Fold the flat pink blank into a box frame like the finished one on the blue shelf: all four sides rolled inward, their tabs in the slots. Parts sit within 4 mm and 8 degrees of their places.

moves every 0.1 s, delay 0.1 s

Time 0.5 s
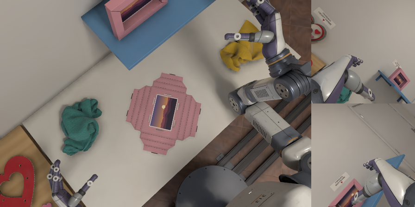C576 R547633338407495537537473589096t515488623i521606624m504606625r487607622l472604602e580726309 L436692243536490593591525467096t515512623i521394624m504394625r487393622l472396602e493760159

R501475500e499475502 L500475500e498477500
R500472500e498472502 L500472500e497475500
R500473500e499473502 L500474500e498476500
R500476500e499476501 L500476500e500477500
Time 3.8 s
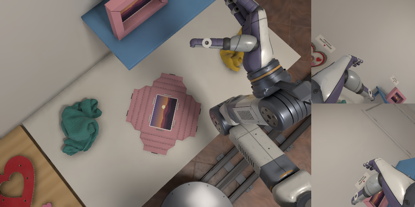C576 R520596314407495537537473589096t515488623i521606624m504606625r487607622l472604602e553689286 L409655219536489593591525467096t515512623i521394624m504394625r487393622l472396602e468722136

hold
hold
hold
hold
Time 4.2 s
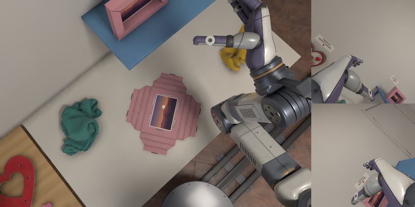C576 R521596315407495537537473589096t515488623i521606624m504606625r487607622l472604602e554689287 L410655220536490593591525468096t515512623i521394624m504394625r487393622l472396602e468722137

hold
hold
hold
hold
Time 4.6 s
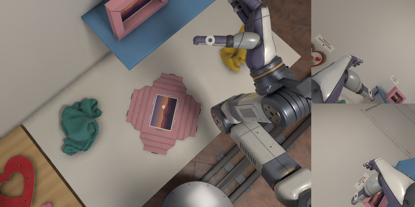C576 R521596315407494537537473589096t515488623i521606624m504606625r487607622l472604602e554689286 L410655220536490593591525467096t515512623i521394624m504394625r487393622l472396602e468722136

Lt504498501i500498499
Lt531479502i501490496m500493499r500498499
Lt555449491i503474485m500482496r499488496l498497498
Lt553423470i505467477m500469489r497480491l494491493
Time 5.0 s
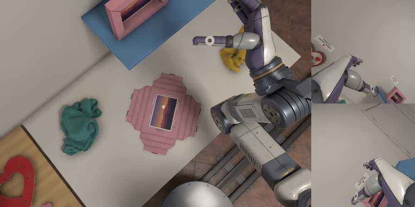C576 R521596315407495537537473589096t515488623i521606624m504606625r487607622l472604602e554689286 L410655220536490593591525467096t536500625i522389622m504389625r487392621l472395602e468722136

Lt517414455i504473478m500469485r496469480l490483485
Lt488435462i503483483m501478486r496477483l491484485
Lt480465478i501493492m501488490r498487489l494490489
Lt489489493i500501501m500493494r499498498l498498497
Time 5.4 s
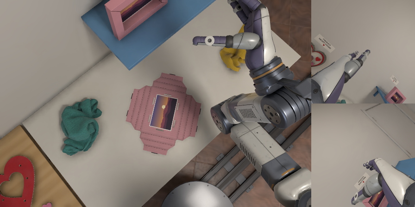C576 R521596315407495537537473589096t515488623i521606624m504606625r487607622l472604602e554689286 L410655220536490593591525468034t568405579i526357598m504354609r483359602l462380590e468722136

Lt495503504i494521518m499513510r500507506l499498498
Lt494518511i491552528m499562520r502544520l501517511
Lt484531512i493576521m501597491r505586502l508557512
Lt473541502i497565507m502582455r507586464l515577484
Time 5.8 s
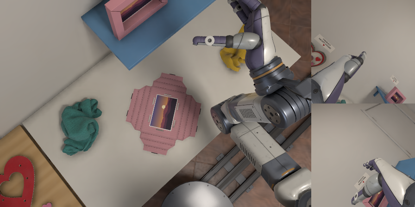C576 R521596315407495537537473589096t515488623i521606624m504606625r487607622l472604602e554689286 L410655220536490593591525468001t555411586i518396625m504395626r484389618l462392598e468722136

Lt472538495i500536498m500539452r505549449l513555460
Lt481525494i500512498m500509479r502514465l510520461
Lt490511497i500504499m501501493
Lt495503496i500504499r500501495
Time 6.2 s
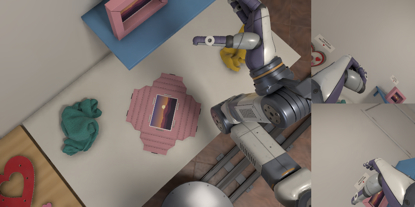C576 R521596315407495537537473589096t515488623i521606624m504606625r487607622l472604602e554689286 L410655220536490593591525468000t525453584i517447626m505456578r490459569l477461563e468722136

R499501498503500498500t500510501i500490501m500489500r500489500l500492504 L502503503499500501500t497502497i500505499l500500498
R496504493508500493500t500512501i500488501m500488500r500488500l500491505 L505509509497501503500
R490511489514499486500t500513501i500487500m500488500r500489500 L509516517494501506500
R482520488519498481500t500512500i500489500m500488500r500488500l501493503 L512522524492502509500
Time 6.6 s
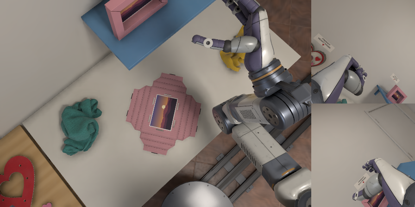C576 R520597313407498536535465587082t515498624i521594625m504596625r488596622l472597606e555690286 L411657222537493593590526466000t521456580i517452624m506456574r490460566l477461560e469723136

R476530489522496479500t500504500i500498500m500499500r500493500l501494502 L514526528491502511500
R473539491522494479500t501516500i500493501m500496500r500494500l500492502 L516528529490503511500
R474546494520494480500t500502500i500499500m500499500r500497500 L517528528490503511500
R477549497517494482500t500515499i500491500m500494500e551525486 L518527527491504512500
